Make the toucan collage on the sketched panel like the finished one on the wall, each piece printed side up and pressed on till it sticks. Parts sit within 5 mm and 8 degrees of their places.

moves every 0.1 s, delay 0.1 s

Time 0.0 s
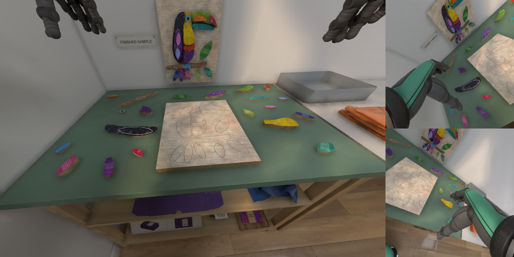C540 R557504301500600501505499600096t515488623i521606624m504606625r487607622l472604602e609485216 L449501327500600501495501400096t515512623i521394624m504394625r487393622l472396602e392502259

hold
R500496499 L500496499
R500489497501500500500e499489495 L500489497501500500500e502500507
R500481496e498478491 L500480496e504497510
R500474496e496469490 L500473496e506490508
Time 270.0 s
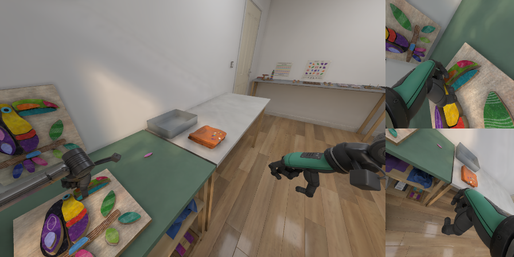C529 R571584316500600500440500580023t517521607i516573607m506543574r490541566l479539559e628538224 L395611333482596481571500430014t517474606i517433607m507457573r490458563l478459557e379564249

L500505500i500499501
L501505500i500499502r500501501
L501505500i499498503r500501501l501501500
Ll501501500
hold
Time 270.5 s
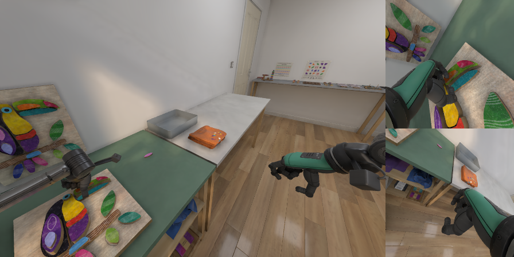C529 R571585316500600500440500580023t517521607i516573607m506543574r490541566l479539559e628538224 L394612333481597482572501430014t517474606i518434606m507457573r490459565l478459558e379564249

Li499497503l500501501
L501504500i499496504
L501499500
L502492502i499495504
L507487512500500499500
L515484524501500499500i500499499
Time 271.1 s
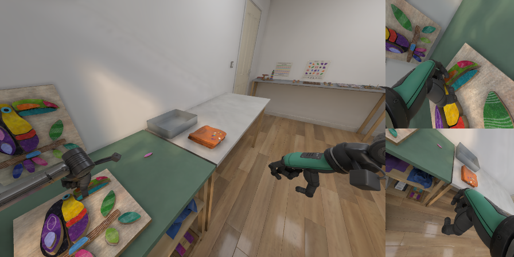C529 R571585316500600500440500580023t517521607i516573607m506543574r490541566l479539559e628538224 L395610333482596481571500430016t517474606i517430610m507457573r490459565l478461559e379564250

L525487536503501498500i501502498m500500501
L531492545504501496500
L535497551505501495500i500502499r500500501
L537500553506501495500
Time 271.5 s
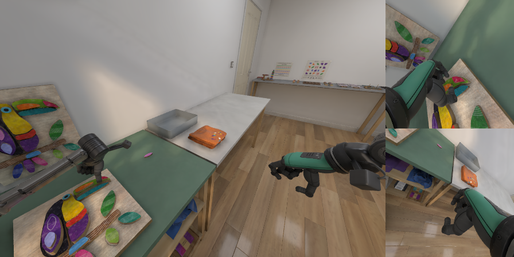C529 R571584316500600500440500580023t517521607i516573607m506543574r490541566l479539559e628538224 L404605346485598484571500430016t517475606i517430608m507457574r490459565l478461559e388571262

L537503554507502495500e537504538
L537504554507502494500
L536506553507501494500
L535508551507501494500
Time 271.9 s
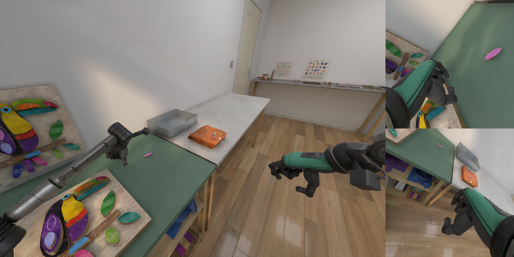C529 R571584316500600500440500580023t517521607i516573607m506543574r490541566l479539559e628538224 L420606369493599492570499428015t517475606i517431608m507457574r490459566l478461559e404573278

L531510546506501496500
L527511540504501497500
L520513530
L513513521502500499500
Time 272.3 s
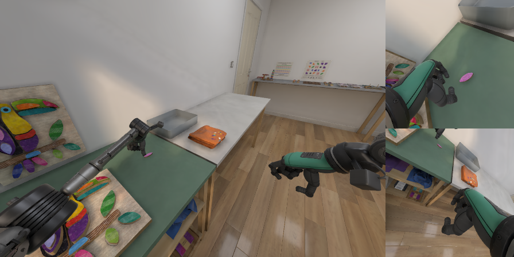C529 R571584316500600500440500580023t517521607i516573607m506543574r490541566l479539559e628538224 L432609386499600498569499427015t517475606i517431608m507457574r490459566l478461559e422570290

L506509511
L501504504
hold
hold
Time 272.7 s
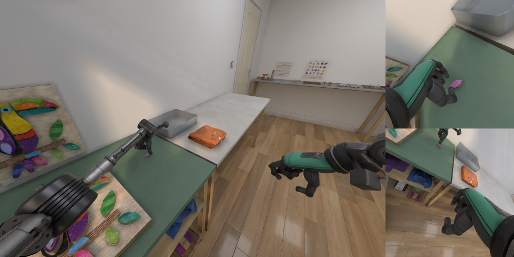C529 R571584316500600500440500580023t517521607i516573607m506543574r490541566l479539559e628538224 L438613394500600499568499427015t517475606i517431608m507457574r490459566l478461559e430567293

L500500500
hold
L500504500
L500512500501499500500
L500518501
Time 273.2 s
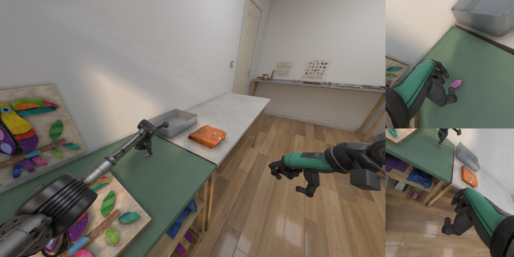C529 R571584316500600500440500580023t517521607i516573607m506543574r490541566l479539559e628538224 L438614394500600500568500427015t517475606i517431608m507457574r490459566l478461559e430567293

L500518501
L500514500
L501510500
L500506500
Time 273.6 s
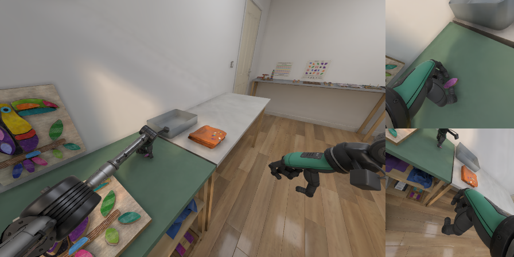C529 R571584316500600500440500580023t517521607i516573607m506543574r490541566l479539559e628538224 L438621394500600500569500428015t517475606i517431608m507457574r490459566l478461559e432569293

hold
hold
Lt500498500i500502500
Lt500496500i500504500
hold
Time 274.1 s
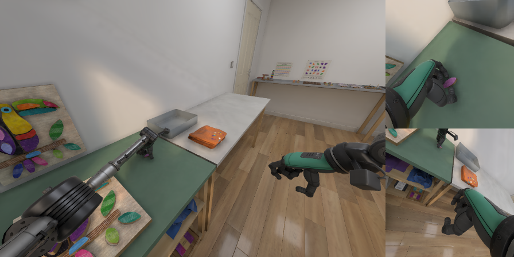C529 R571584316500600500440500580023t517521607i516573607m506543574r490541566l479539559e628538224 L438622394500600501569501428015t517474606i517432607m507457574r490459566l478461559e433569293

Lt500496500i500504501
Li500504501
Li500504501
Lt500498500i500505500
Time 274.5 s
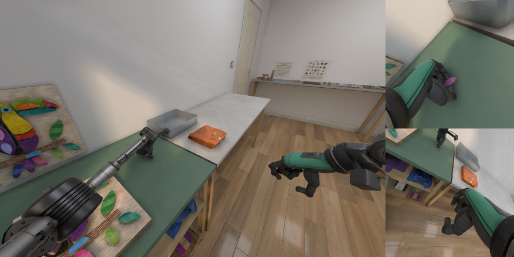C529 R571584316500600500440500580023t517521607i516573607m506543574r490541566l479539559e628538224 L438622394500600501569500428008t517470606i518437607m507457574r490459566l478461559e433569293

Lt500501500i500501500r500500499
Lt501498499i501502499m500500497r500500497l501499498
Lt501498498
Lt501496499i501504499m500500497r500500497l501500497
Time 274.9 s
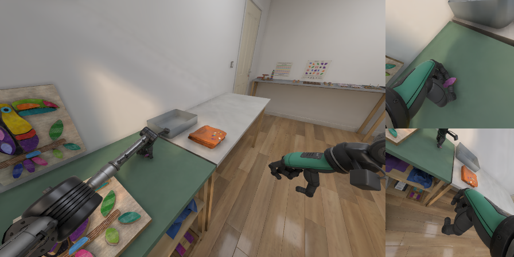C529 R571584316500600500440500580023t517521607i516573607m506543574r490541566l479539559e628538224 L438622394500600501569500428007t517469606i518439607m507457573r490459564l479460558e433569293

Li500504499m500500497r500500497l500500498
Lm500500497r500500497l500500498
Lm500500497r500500497l500500498
L500501499
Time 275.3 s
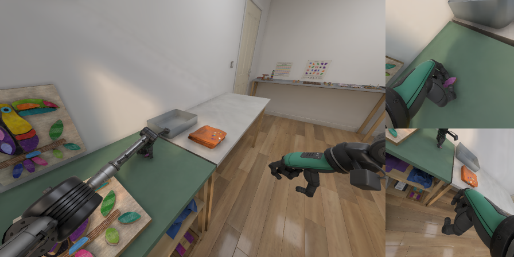C529 R571584316500600500440500580023t517521607i516573607m506543574r490541566l479539559e628538224 L438622394500600501569501428006t518469606i518439607m507457569r490459561l479460556e433569293

L500494499m500500497r500499498l500499498
L499487497
L494481489500501500500
L488480477500504500500m500499498r499499498l500499499e461510484
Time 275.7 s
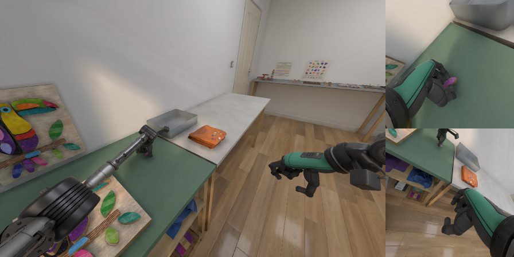C529 R571584316500600500440500580023t517521607i516573607m506543574r490541566l479539559e628538224 L438620394500600500569500428006t518468606i518439608m507457566r490459559l479460553e431569292

L481482465499513500500
L477484456499522500500
L473486449499529500500
L471486444499533499500
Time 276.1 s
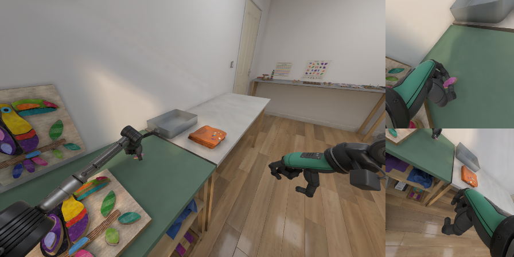C529 R571585316500600500440500580023t517521607i516573607m506543574r490541566l479539559e628538224 L429612379499600501552501414006t518468606i518439608m507456564r490458557l478459552e411575282

L470486442499536499500e434480437
L470487441499537499500e440464436
L470488441499537499500
L471490441499536499500
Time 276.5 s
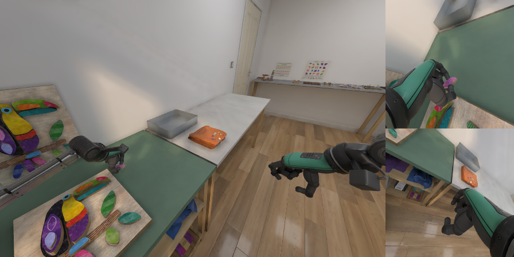C529 R571585316500600500440500580023t517521607i516573607m506543574r490541566l479539559e628538224 L417607355499600501504501400006t518468606i518439608m507456564r490458557l478459552e384568257

L473490445499534499500
L475491450499531499500
L475492454499529499500e499432471
L473494454499529499500e503458471
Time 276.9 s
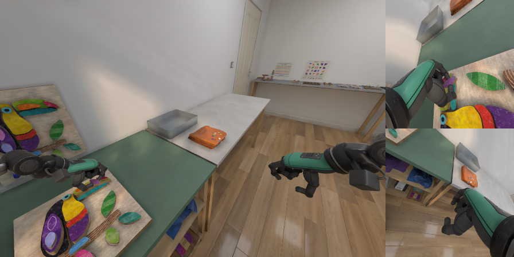C529 R571585316500600500440500580023t517521607i516573607m506543574r490541566l479539559e628538224 L407604336499600500463500407006t518468606i518439608m507456564r490458557l478459552e372537236

L472494453500528499500e503478469
L474496454500522499500
L477499458500514499500
L482504466499507499500
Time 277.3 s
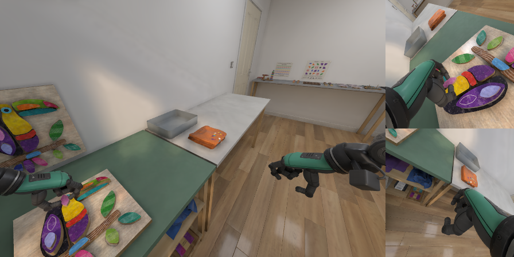C529 R571585316500600500440500580023t517521607i516573607m506543574r490541566l479539559e628538224 L396602315499600501430500429006t518468606i518439608m507456564r490458557l478459552e373523223

L487506476
L493505487
L497502495
hold
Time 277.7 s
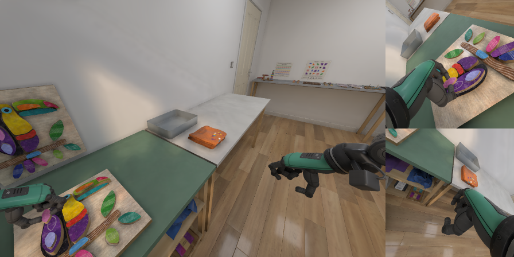C529 R571585316500600500440500580023t517521607i516573607m506543574r490541566l479539559e628538224 L391604306500600500427500432006t518468606i518439608m507456564r490458557l478459552e374520217

L499500500
L499501500500501500500
L499507500
L498514500500502500500
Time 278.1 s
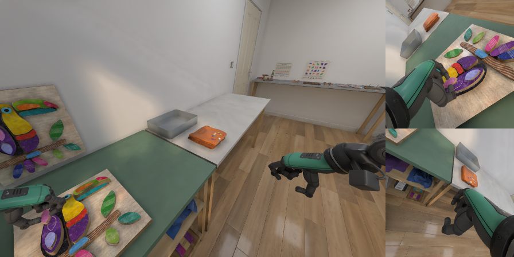C529 R571585316500600500440500580023t517521607i516573607m506543574r490541566l479539559e628538224 L391605306500600500426500432006t518468606i518439608m507456564r490458557l478459552e374520217

L499516500t499497498
L500514499
L500511499
L500508500
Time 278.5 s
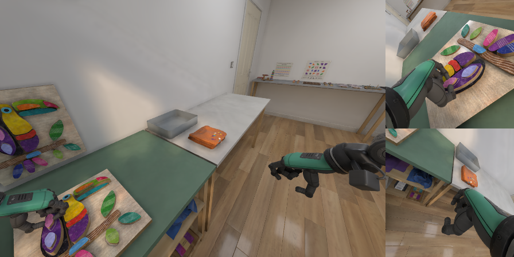C529 R571585316500600500440500580023t517521607i516573607m506543574r490541566l479539559e628538224 L390610306500600500425500433006t517468606i518439608m507456564r490458557l478459552e373522219

L500504500
hold
hold
Lt500499499i501502499
Lt500500501i500500501
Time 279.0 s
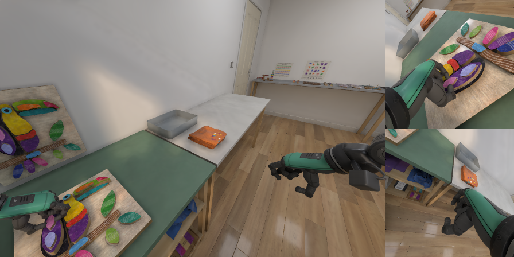C529 R571585316500600500440500580023t517521607i516573607m506543574r490541566l479539559e628538224 L390612306500600500425500433006t517468606i518439608m507456564r490458557l478459552e373523219

Lt500501500i500499500
Lt500502500i499498500
Lt500503500i499497500
Lt500503500i500496500
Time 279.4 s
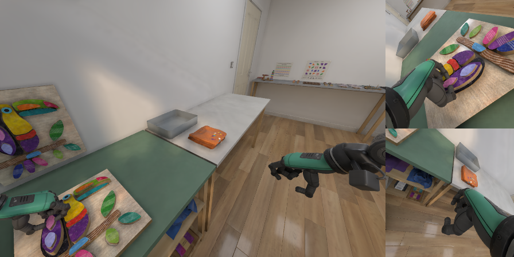C529 R571585316500600500440500580023t517521607i516573607m506543574r490541566l479539559e628538224 L390612306500600500425500433008t517470606i518438607m507456564r490458557l478459552e373523219

Lt500503501
Lt500503500i500497501
Li499498501
Li499498501
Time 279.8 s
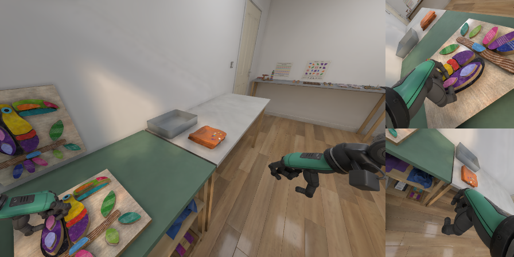C529 R571585316500600500440500580023t517521607i516573607m506543574r490541566l479539559e628538224 L390612306500600500425500433013t517473606i518435607m507456564r490458557l478459552e373523219

L500496500t500499500
L500488500
L496486498m500500502r500501502l500501501
L489493492i500501500m500501506r500501504l500500503
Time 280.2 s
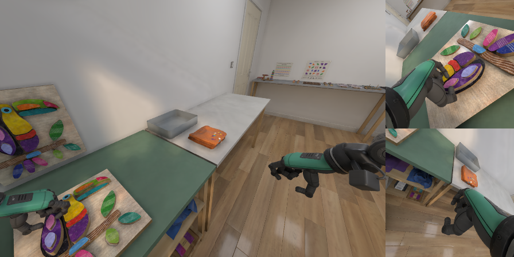C529 R571585316500600500440500580023t517521607i516573607m506543574r490541566l479539559e628538224 L390609306500600500425500433013t517473606i517433608m507456564r490458557l478459552e373522218

L487502490m500501507l501502505
L492505494m499500506l500501503
L498505498m499500504r500500502
L500504500m500500503r500500502l500500502
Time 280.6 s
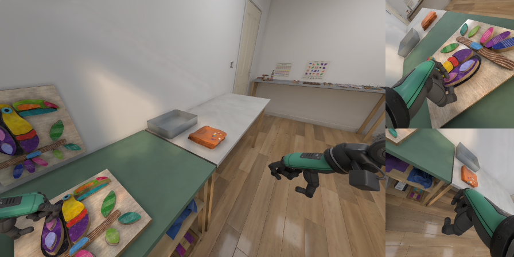C529 R571585316500600500440500580023t517521607i516573607m506543574r490541566l479539559e628538224 L386610303500600500425500433012t517473606i517434608m506457572r490459561l478460556e374521216

L500503500
L500504500r500500502
L500504500r500500502l501500501
L500504499
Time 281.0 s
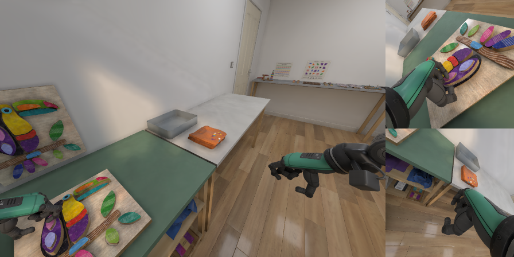C529 R571585316500600500440500580023t517521607i516573607m506543574r490541566l479539559e628538224 L386610303500600500425500433012t517472606i518435606m506457574r490459564l478460558e374522217

Li499498502r500500501
Lr500501501l500501501
Li499498503
L500500499t499506501i498491503
L500494499t498510501i498484502
L504485502500499500500i498483501
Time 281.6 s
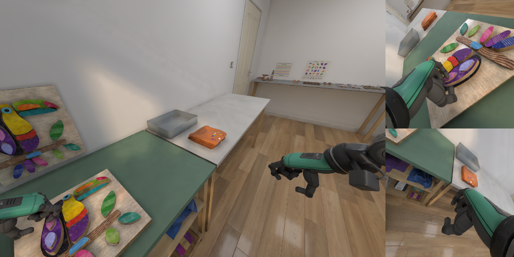C529 R571585316500600500440500580023t517521607i516573607m506543574r490541566l479539559e628538224 L386610303500600500425500433017t517476607i517431608m507457574r490460566l478461560e374522217

L510475507500497501500t499505500i499491500
L520468512500493501500i500501499
L528463518500488500500i500504499e507479500
L534461521500485500500t501501499i501504499
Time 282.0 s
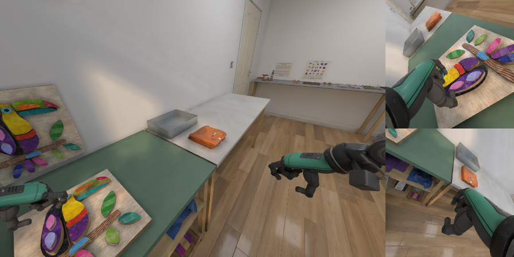C529 R571585316500600500440500580023t517521607i516573607m506543574r490541566l479539559e628538224 L392599306499600500430500428029t515483607i516420608m507457574r490460566l478461560e375518215

L537461523500483500500i500502500
L536463523500484500500
L532467520500487499500
L526472516501492499500e511478512
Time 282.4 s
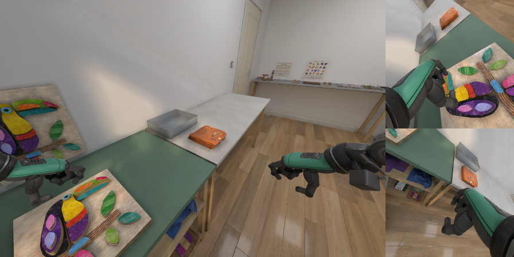C529 R571585316500600500440500580023t517521607i516573607m506543574r490541566l479539559e628538224 L407583315499600500448499415028t517483607i516423608m507457574r490460566l478461560e379507218

L520478513501496499500e508485510
L513485509
L506493504
hold
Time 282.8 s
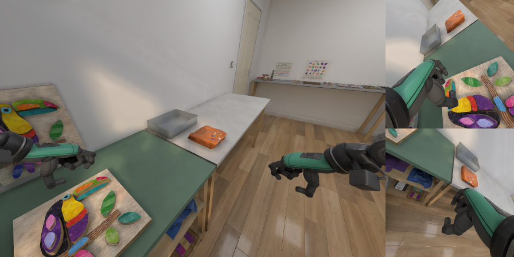C529 R571585316500600500440500580023t517521607i516573607m506543574r490541566l479539559e628538224 L414575320500600500453500412028t517483607i516423608m507457574r490460566l478461560e383500222

hold
hold
hold
hold
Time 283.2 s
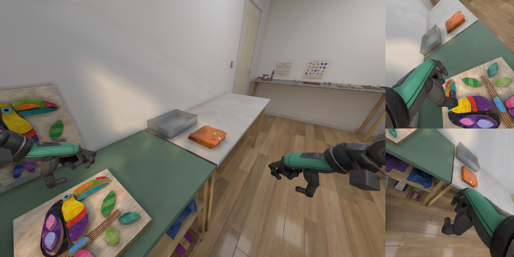C529 R571585316500600500440500580023t517521607i516573607m506543574r490541566l479539559e628538224 L414575320500600500453500412028t517483607i516423608m507457574r490460566l478461560e383500222

hold
hold
hold
hold
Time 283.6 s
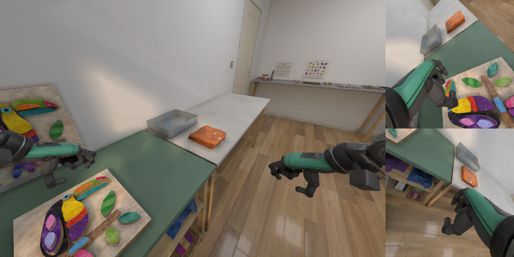C529 R571585316500600500440500580023t517521607i516573607m506543574r490541566l479539559e628538224 L414575320500600500453500412028t517483607i516423608m507457574r490460566l478461560e383500222

hold
hold
hold
hold
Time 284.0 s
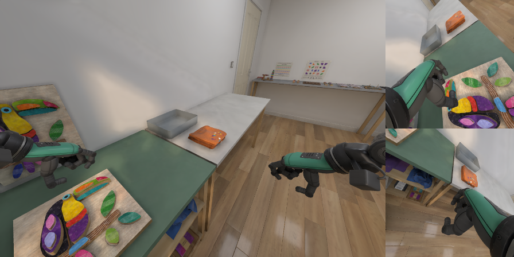C529 R571585316500600500440500580023t517521607i516573607m506543574r490541566l479539559e628538224 L414575320500600500453500412028t517483607i516423608m507457574r490460566l478461560e383500222

done
